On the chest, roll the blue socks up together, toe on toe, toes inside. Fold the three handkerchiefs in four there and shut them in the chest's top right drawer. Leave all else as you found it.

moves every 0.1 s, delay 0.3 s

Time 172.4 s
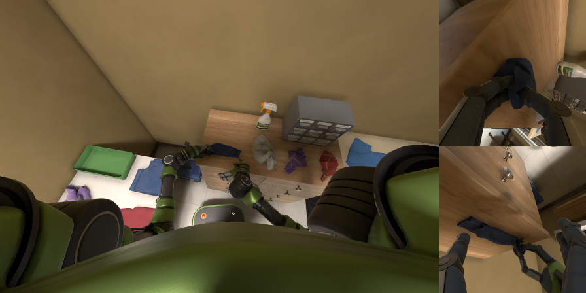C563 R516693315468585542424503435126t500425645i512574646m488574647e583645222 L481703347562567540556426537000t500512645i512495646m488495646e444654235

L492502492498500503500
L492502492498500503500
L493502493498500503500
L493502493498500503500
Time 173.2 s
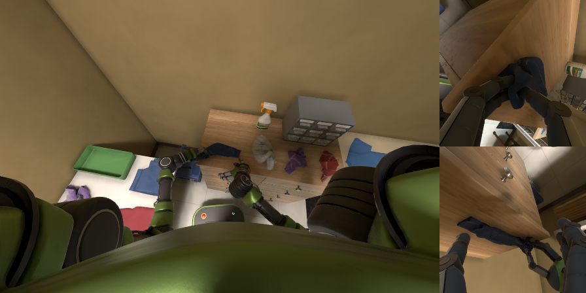C563 R516693315468585542424503435126t500425645i512574646m488574647e583645222 L476705342558572538560431540000t500512645i512495646m488495646e445653232

hold
L501494500503500497500
L502489501505500493500
L503485502507500490500
L503484502508500488500
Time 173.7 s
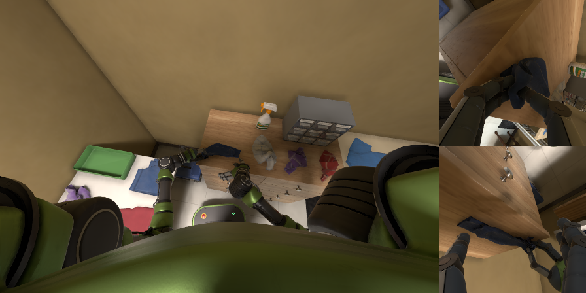C563 R516693315468585542424503435126t500425645i512574646m488574647e583645222 L475705341557573537561432540000t500512645i512495646m488495646e445653231

L503485503509500486500
L503487503510500486500
L503492502510500485500
L502495502510500485500
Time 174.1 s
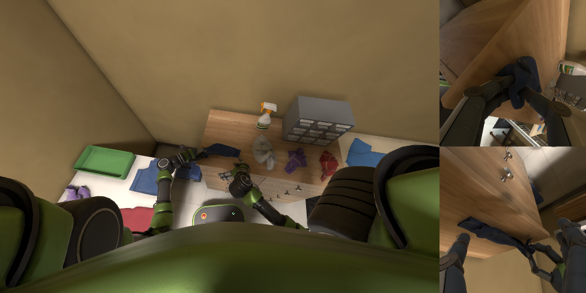C563 R516693315468585542424503435126t500425645i512574646m488574647e583645222 L476701342563566541555425536000t500512645i512495646m488495646e445653231

L502499502510500485500
L502500502510500485500
L502502501510500485500
L501503501509500486500
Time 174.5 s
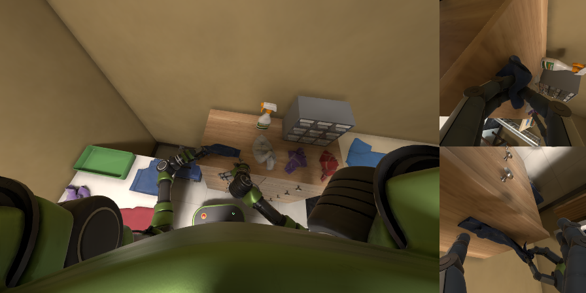C563 R516693315468585542424503435126t500425645i512574646m488574647e583645222 L477698343572551547542414528000t500512645i512496646m488495646e445653233

L501503501509500487500
L500503500508500489500
L500502500506500492500
hold
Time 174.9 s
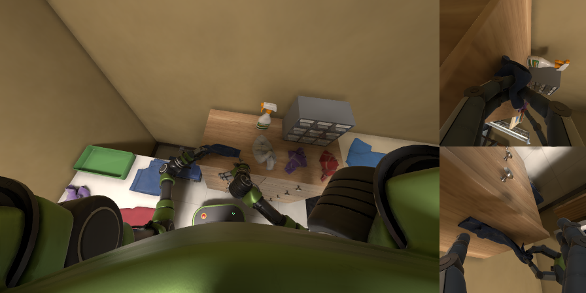C563 R516693315468585542424503435126t500425645i512574646m488574647e583645222 L478698344579533552528406518000t500512645i512496646m488495646e444654238

L500500499501500498500
hold
hold
hold
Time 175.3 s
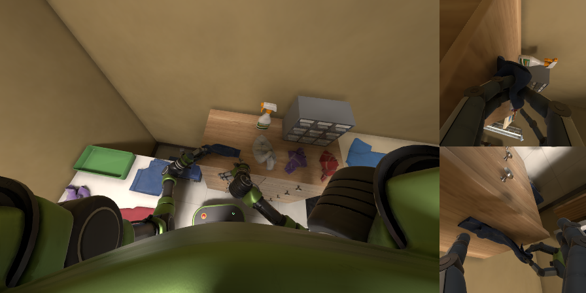C563 R516693315468585542424503435126t500425645i512574646m488574647e583645222 L478699344582521554518402511000t500512645i512496646m488495646e443654243

L499501498
L498502497
L497503495
L496503494
L496503494501500499500
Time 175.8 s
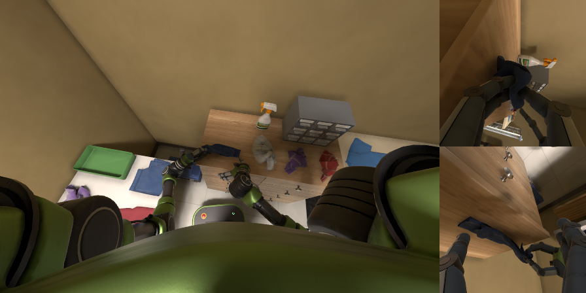C563 R516693315468585542424503435126t500425645i512574646m488574647e583645222 L478699344582521554517402512000t500512645i512496646m488495646e443654243

L495503494
L495503494
L495503494
L495503494
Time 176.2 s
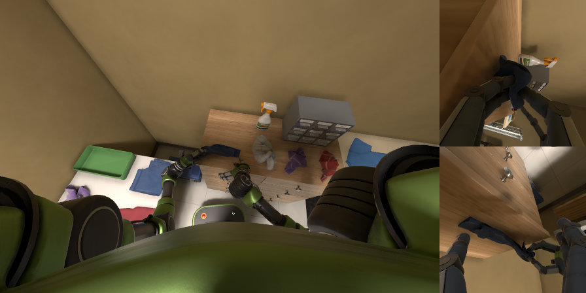C563 R516693315468585542424503435126t500425645i512574646m488574647e583645222 L477700342582520554517402511000t500512645i512496646m488495646e443654243

L495503494
L495503494
L495503494
L496503494
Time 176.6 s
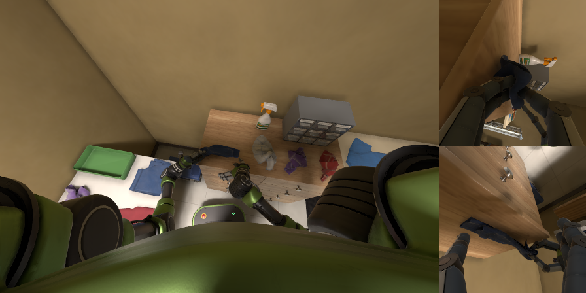C563 R516693315468585542424503435126t500425645i512574646m488574647e583645222 L475701341582520554517402511000t500512645i512496646m488495646e443654243

L496503495
L495503495
L495502494
L494502494
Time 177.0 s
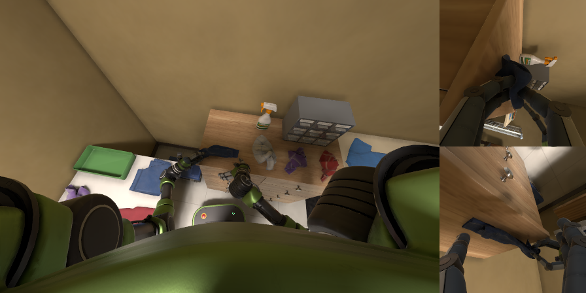C563 R516693315468585542424503435126t500425645i512574646m488574647e583645222 L474702339582520554517402511000t500512645i512496646m488495646e443654243

L495502494
L500500499
hold
hold
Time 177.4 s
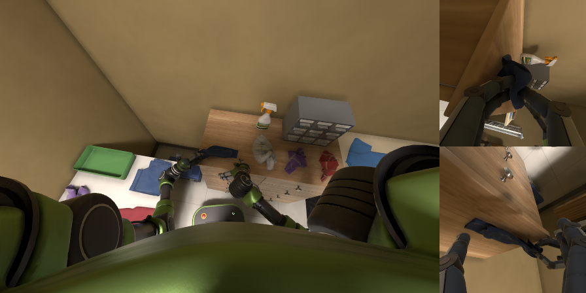C563 R516693315468585542424503435126t500425645i512574646m488574647e583645222 L472703338582520554517402511000t500513645i512496646m488496645e443654243

hold
hold
hold
hold
L500500499500500500500
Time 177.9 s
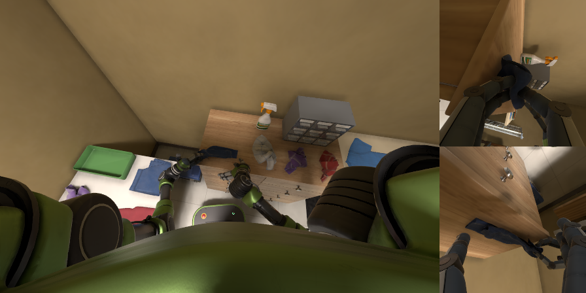C563 R516693315468585542424503435126t500425645i512574646m488574647e583645222 L472703338582520554517402511000t500513645i512496646m488496646e443654242

L499500498498500503500
L498501496497500505500
L496501495495500507500
L496501496495500508500
L496501496494500508500
L496502496494500509500
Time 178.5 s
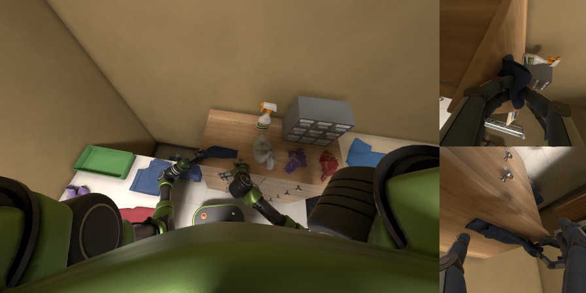C563 R516693315468585542424503435126t500425645i512574646m488574647e583645222 L472703337581523553519403513000t500513645i512496646m488496646e444654241

L496502496494500510500
L497503497493500510500
L497503498493500510500
L498502498493500510500
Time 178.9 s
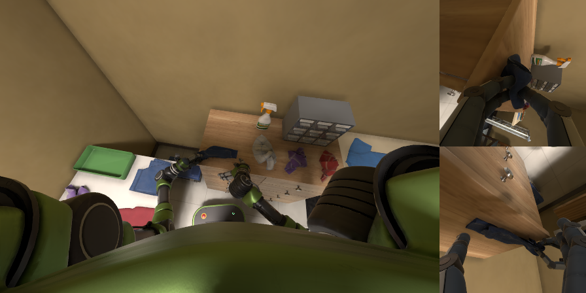C563 R516693315468585542424503435126t500425645i512574646m488574647e583645222 L470704336578535551529406519000t500513645i512496646m488495646e445654237

L498502498493500511500
L499502498493500511500
L500501499494500510500
L500501499494500510500
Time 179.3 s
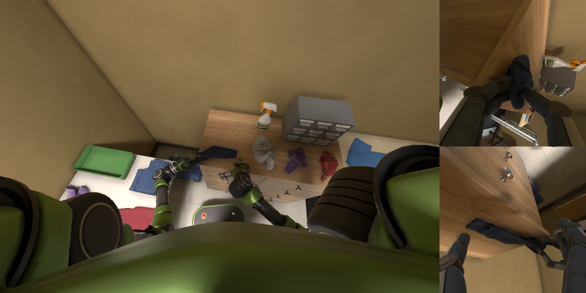C563 R516693315468585542424503435126t500425645i512574646m488574647e583645222 L470705335574547548539412526000t500513645i512496646m488495646e446653233

L500500500494499509500
L500500500494499509500
L501500500495500508500
L501500499496500506500
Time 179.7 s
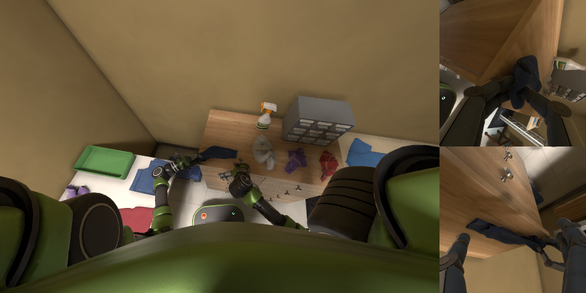C563 R516693315468585542424503435126t500425645i512574646m488574647e583645222 L469706335568559544549419532000t500513645i512496646m488495646e447653230

L500500499498500504500
hold
hold
hold
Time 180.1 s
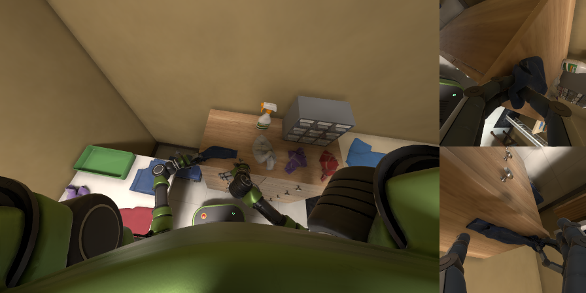C563 R516693315468585542424503435126t500425645i512574646m488574647e583645222 L469707335563566541555425536000t500512645i512495646m488495646e447653228

L500498499495500507500t500479490i500516492m500514493
L501497499491500513500t500490495i500503497m500503497
L500496499487500518500t500510500i500483501m500483501
L499495499487500520500t500523500i500471500m500471500
L498496499487500520500t500526501i500470500m500471501
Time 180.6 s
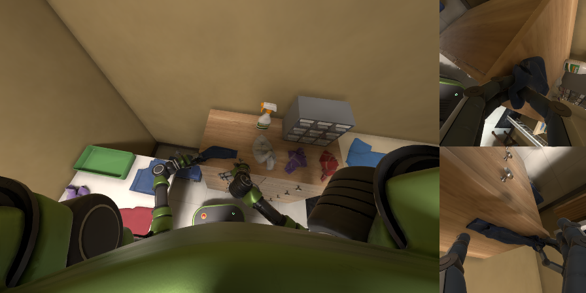C563 R516693315468585542424503435126t500425645i512574646m488574647e583645222 L469707335561568540557427538000t500512645i512495646m488495646e447653228

L497497498487500520500t500517500
L497500498488500518500t500506500i500483500m500484500
L497502498489500517500i500486500m500486500
L497502498490500515500i500492500m500488500
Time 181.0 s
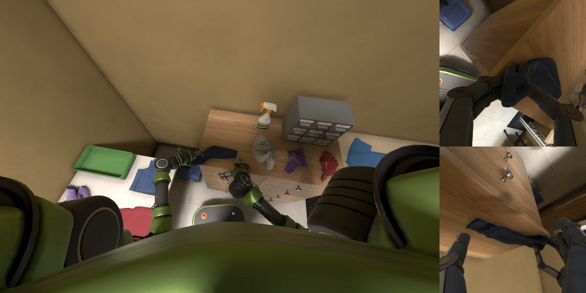C563 R515693315468585542424503435126t500425645i512574646m488574647e583645222 L469706335545584530570446546038t500531645i512476646m488475646e446653227

L497502497490500514500i500502500m500489501
L497502497491500513500i500505501m500491501
L497501498492500512500m500501501
L497500498493500511500m500506500
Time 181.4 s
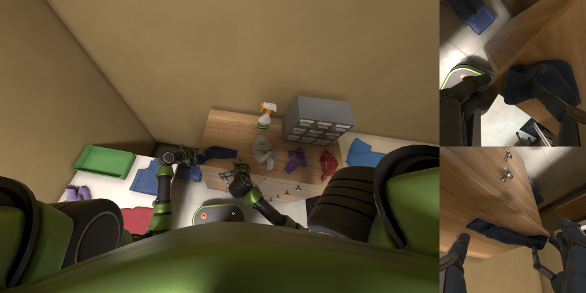C563 R515693315468585542424503435126t500425645i512574646m488574647e583645222 L468706334528594519579466552058t500537645i512459646m488465645e444653229

L497500497494500509500m500507500
L497500497495500508500i500501500
L497501497496500506500
L497501497497500505500
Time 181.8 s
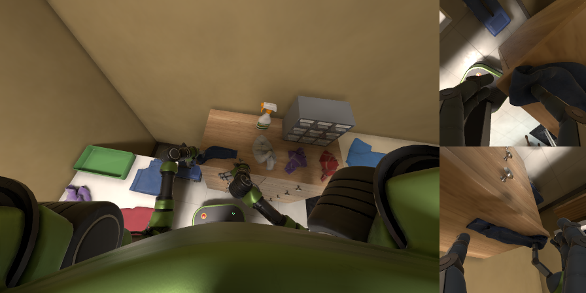C563 R516693315468585542424503435126t500425645i512574646m488574647e583645222 L466707333515598509582482554058t500537645i512464647m488460647e443653232

L497501497498500504500
L497500497498500503500
L498500498498500502500
hold
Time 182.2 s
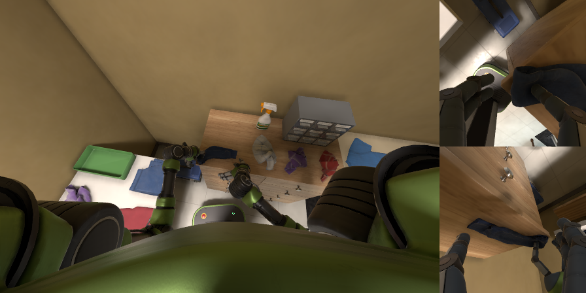C563 R516693315468585542424503435126t500425645i512574646m488574647e583645222 L465707332507600505583491555056t500537645i512464647m488464646e443654234

L499500499499500501500
hold
hold
hold
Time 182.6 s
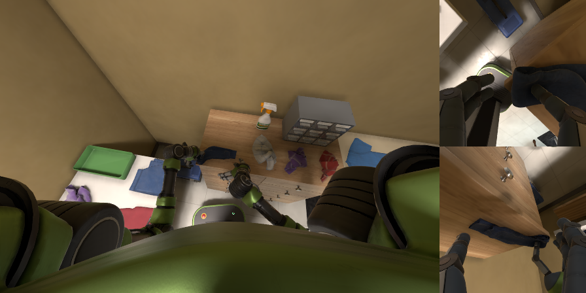C563 R516693315468585542424503435126t500425645i512574646m488574647e583645222 L464707332505600503583495555056t500537645i512464647m488464646e443654235

L501494500t500501500i500499500
L502488501
L503484502500501501500
L505484503500503501500
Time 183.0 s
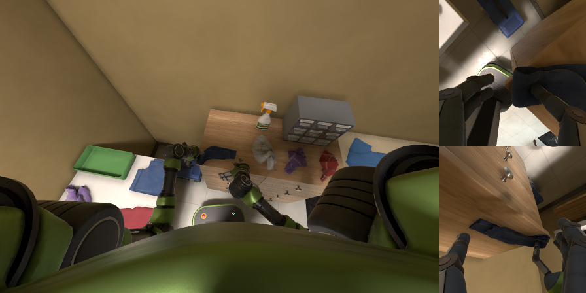C563 R516693315468585542424503435126t500425645i512574646m488574647e583645222 L464707332504600502583495555056t500537645i512464647m488464646e443654235

L510487504499506502500
L516489504498508503500
L521491505498510503500
L524493505498510503500
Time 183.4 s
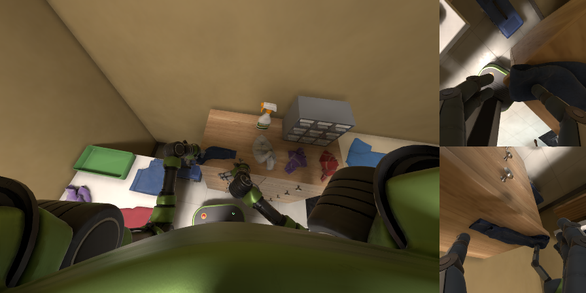C563 R516693315468585542424503435126t500425645i512574646m488574647e583645222 L465703333503600502584496554057t500537645i512464647m488464646e443654236

L523495506498511503500
L521498507498511503500
L517502508499510503500
L513505508499509502500
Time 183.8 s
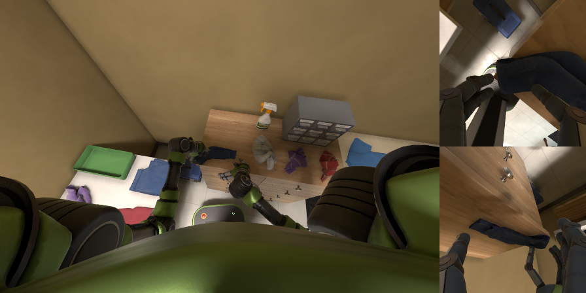C563 R516693315468585542424503435126t500425645i512574646m488574647e583645222 L472700334500600500589500545057t500537645i512464647m488464646e443654241

L508505506500507501500
hold
hold
hold
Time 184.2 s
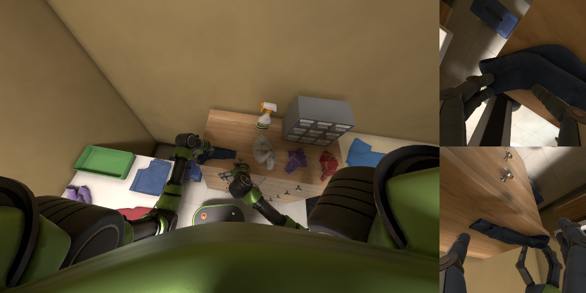C563 R515693315468585542424503435126t500425645i512574646m488574647e583645222 L477700336497600499593504536057t500538645i512464647m488464646e444654247

hold
L499502500500497501500
L498505500500493501500
L498507501499490501500
L498508501500489501500
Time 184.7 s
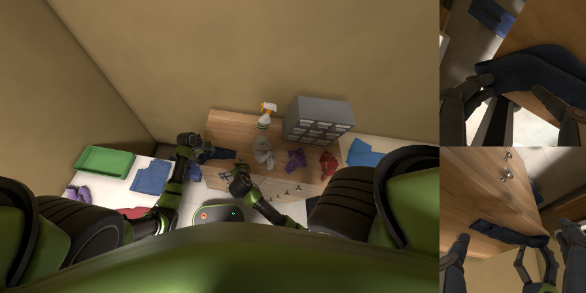C563 R515693315468585542424503435126t500425645i512574646m488574647e583645222 L478701337496600499595504532057t500538645i512464647m488464646e445654248

L498508501500489501500
L498507501500490501500
L498505500500493500500
L499503500
